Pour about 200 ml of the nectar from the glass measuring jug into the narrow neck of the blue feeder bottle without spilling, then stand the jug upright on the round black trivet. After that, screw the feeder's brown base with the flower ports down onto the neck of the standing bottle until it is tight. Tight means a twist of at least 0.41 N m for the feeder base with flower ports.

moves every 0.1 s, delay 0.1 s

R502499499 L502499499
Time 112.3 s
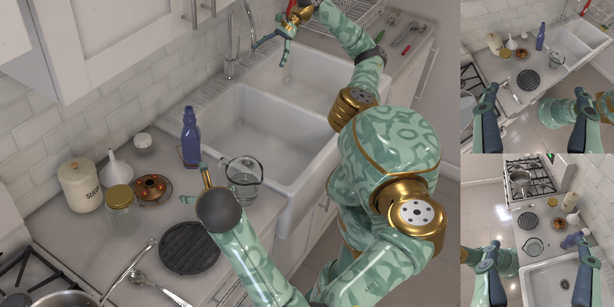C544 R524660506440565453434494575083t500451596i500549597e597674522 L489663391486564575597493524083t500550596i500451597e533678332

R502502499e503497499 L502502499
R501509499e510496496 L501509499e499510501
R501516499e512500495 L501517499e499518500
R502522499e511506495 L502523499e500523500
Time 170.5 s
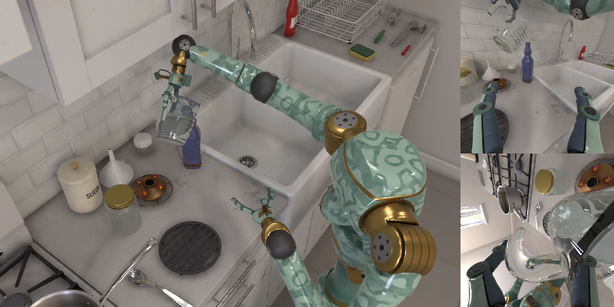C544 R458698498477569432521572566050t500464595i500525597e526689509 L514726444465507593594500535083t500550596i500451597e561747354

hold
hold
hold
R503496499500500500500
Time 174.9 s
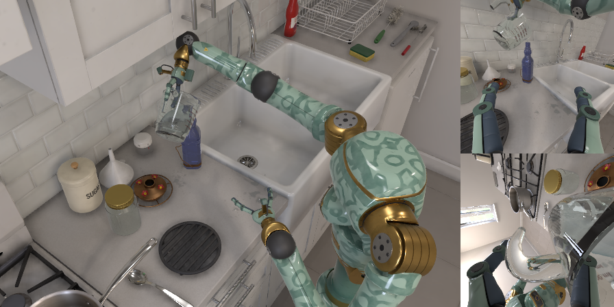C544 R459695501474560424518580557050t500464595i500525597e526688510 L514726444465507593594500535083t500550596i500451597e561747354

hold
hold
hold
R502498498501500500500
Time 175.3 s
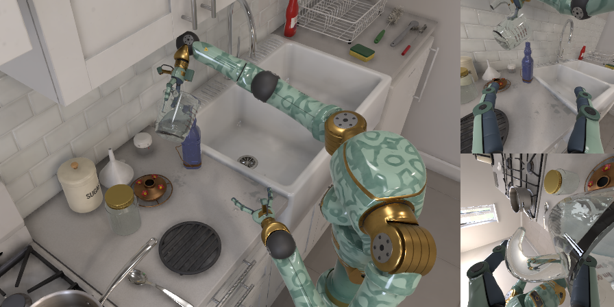C544 R459695501474560424518580557050t500464595i500525597e526688510 L514726444465507593594500535083t500550596i500451597e561747354

R502500497503500499500
R502502495505500498500
R501503493507500498500
R500505491509500497500
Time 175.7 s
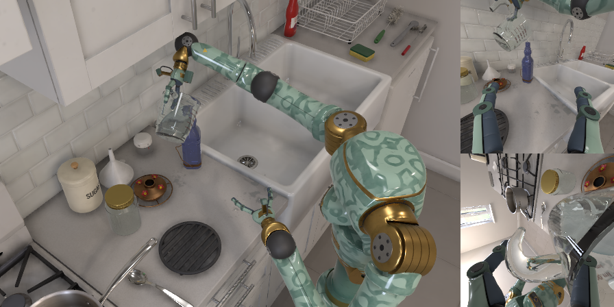C544 R458696500475564427519577561050t500464595i500525597e526688510 L514726444465507593594500535083t500550596i500451597e561747354

R500506490510500497500
R500506490510500497500
R500505490510500497500
R500504489511500497500
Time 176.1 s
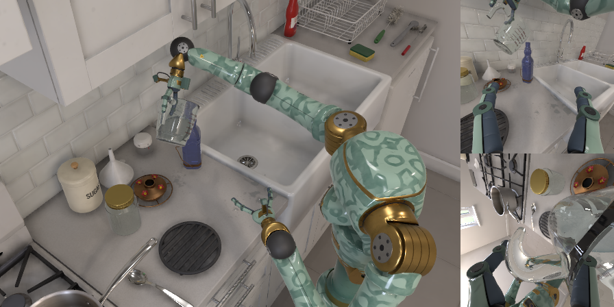C544 R457701495479576439523565573050t500464595i500525597e525689509 L514726444465507593594500535083t500550596i500451597e561747354

R499504489510500497500
R499504490509500497500
R501501493506500498500
hold
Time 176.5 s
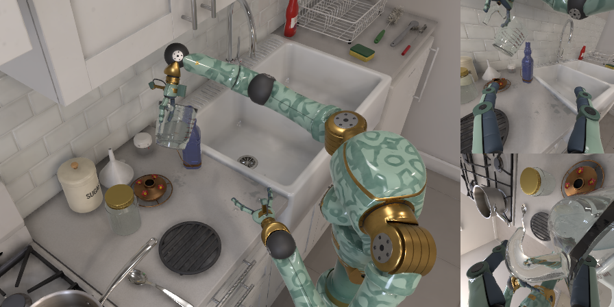C544 R456703492482584448525555580050t500464595i500525597e523689507 L514726444465507593594500535083t500550596i500451597e561747354

hold
R503497499501500500500
R502497499
hold
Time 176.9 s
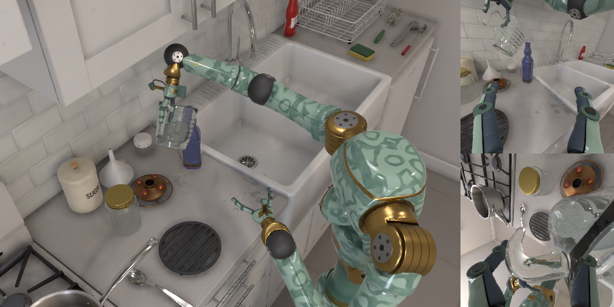C544 R456703492482584448526555580050t500464595i500525597e523689507 L514726444465507593594500535083t500550596i500451597e561747354

hold
hold
hold
hold
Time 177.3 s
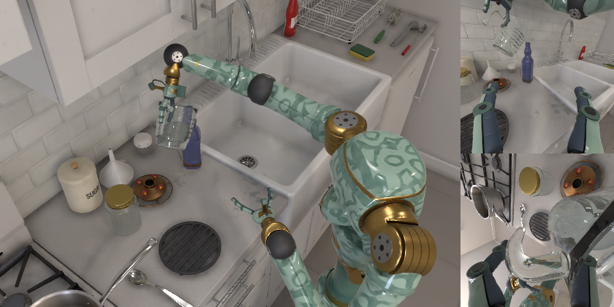C544 R456703492482584448525555580050t500464595i500525597e523689507 L514726444465507593594500535083t500550596i500451597e561747354

hold
hold
R503497500500500500500
R504496502499500501500
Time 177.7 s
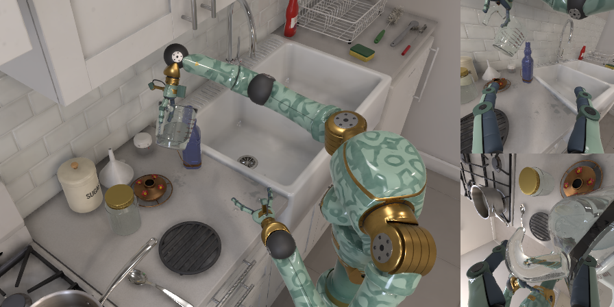C544 R456703492482584448525555580050t500464595i500525597e523689507 L514726444465507593594500535083t500550596i500451597e561747354

R504495504497500501500
R505495505496500501500
R505494506495500502500
R505492506494500503500
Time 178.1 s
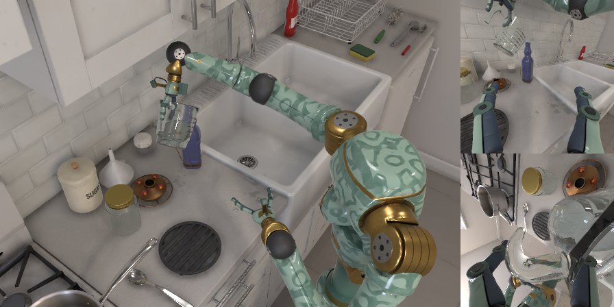C544 R457702494481580443524560576050t500464595i500525597e524689508 L514726444465507593594500535083t500550596i500451597e561747354

R505492506494500502500
R504492505495500502500
R504492503495500502500
R504492503495500502500
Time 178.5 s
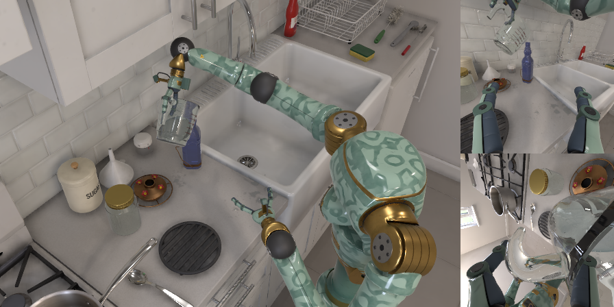C544 R458699497477572435522569569050t500464595i500525597e526689509 L514726444465507593594500535083t500550596i500451597e561747354

R504493502496500501500
R503494502497500501500
R503495501498500501500
R504495500498500501500
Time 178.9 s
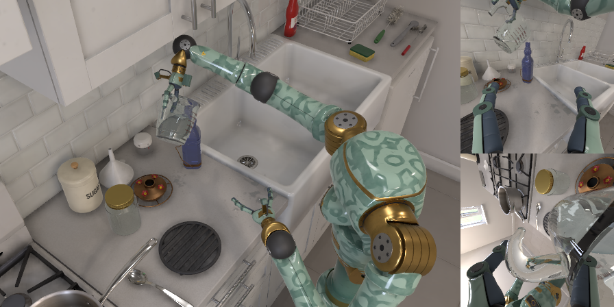C544 R458698498476568431520573565050t500464595i500525597e526689509 L514726444465507593594500535083t500550596i500451597e561747354

R504495500
R503495501499500500500
R503496501499500501500
R503496500499500501500
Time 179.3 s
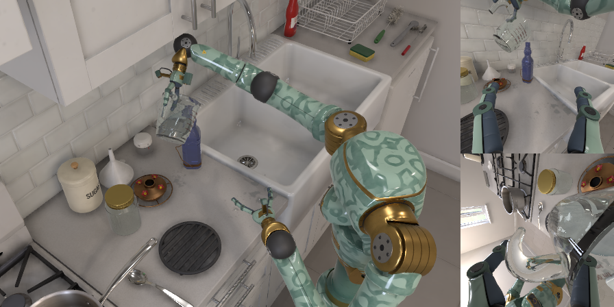C544 R458697499476566429520575563050t500464595i500525597e526689509 L514726444465507593594500535083t500550596i500451597e561747354

R503496500498500500500
R503495500498500500500
R504495500499500501500
R504496500499500501500
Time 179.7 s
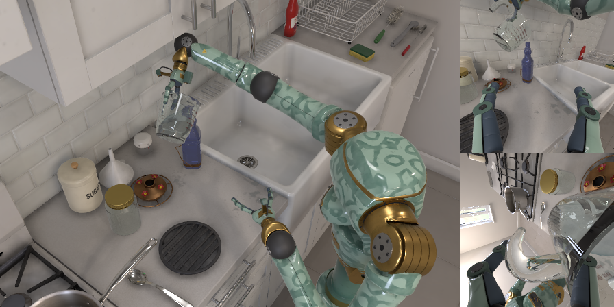C544 R459696500475563427519577560050t500464595i500525597e526688510 L514726444465507593594500535083t500550596i500451597e561747354

R503496500499500501500
R503496500499500501500
R503496500499500501500
R504496500499500500500
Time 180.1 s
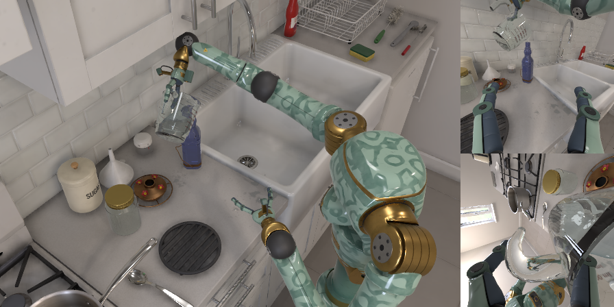C544 R459695500474561425518579559050t500464595i500525597e526688510 L514726444465507593594500535083t500550596i500451597e561747354

R504496500498500500500
R503496501498500501500
R503496501499500501500
R503495500499500501500
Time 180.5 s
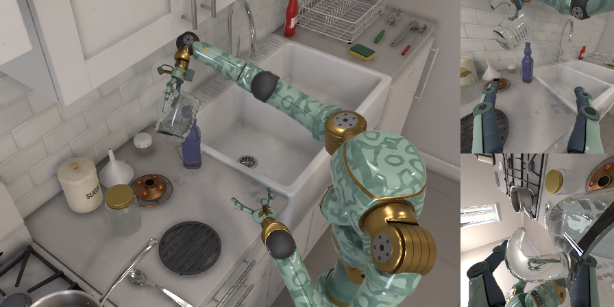C544 R459695501474559423518581556050t500464595i500525597e526688510 L514726444465507593594500535083t500550596i500451597e561747354

hold
R504496500499500500500
R504497500499500500500
hold
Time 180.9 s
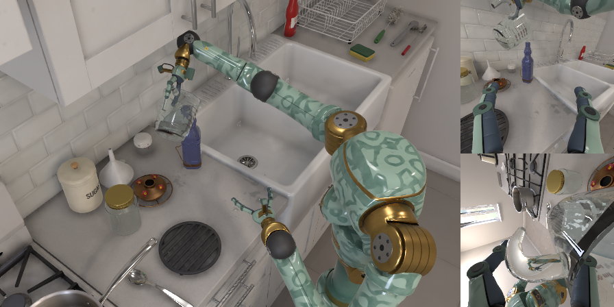C544 R459694502474557422517582554050t500464595i500525597e526688510 L514726444465507593594500535083t500550596i500451597e561747354

hold
R503497498
hold
hold
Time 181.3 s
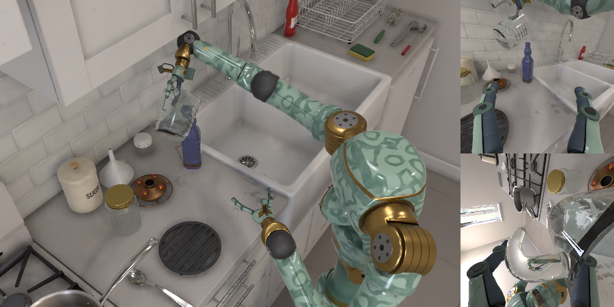C544 R459694502474557422517582554050t500464595i500525597e526688510 L514726444465507593594500535083t500550596i500451597e561747354

hold
hold
hold
hold
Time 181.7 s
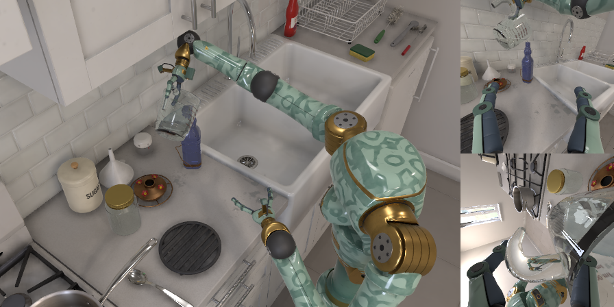C544 R459694502474557422517582554050t500464595i500525597e526688510 L514726444465507593594500535083t500550596i500451597e561747354

hold
R503498498
R502500496502500500500
R502501495505500499500
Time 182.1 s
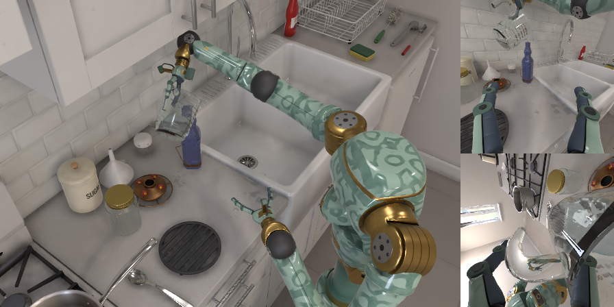C544 R459694501474558423517582555050t500464595i500525597e526688510 L514726444465507593594500535083t500550596i500451597e561747354

R501503493508500497500
R500505491509500497500
R499505489510500497500
R500505489510500497500
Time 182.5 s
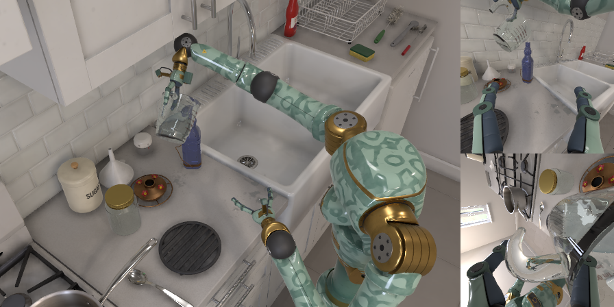C544 R458697498477568431521573565050t500464595i500525597e526688509 L514726444465507593594500535083t500550596i500451597e561747354

R500505489510500497500
R500504489510501497500
R499503489510500497500
R499503490509500497500
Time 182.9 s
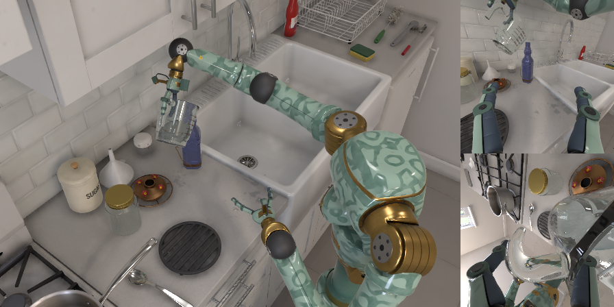C544 R457701494480578441524562575050t500464595i500525597e524689508 L514726444465507593594500535083t500550596i500451597e561747354

R500501493506500498500
hold
hold
hold
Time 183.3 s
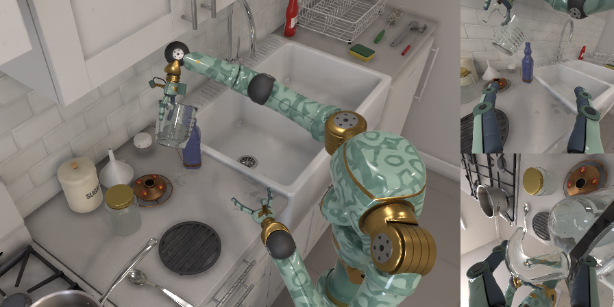C544 R456702492481581445525558577050t500464595i500525597e524688507 L514726444465507593594500535083t500550596i500451597e561747354

hold
hold
hold
hold
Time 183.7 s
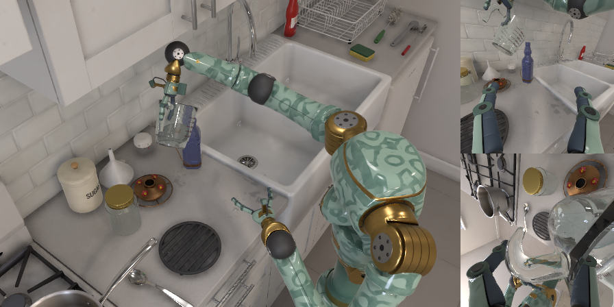C544 R456702493481581445525558577050t500464595i500525597e524688507 L514726444465507593594500535083t500550596i500451597e561747354

hold
hold
hold
hold
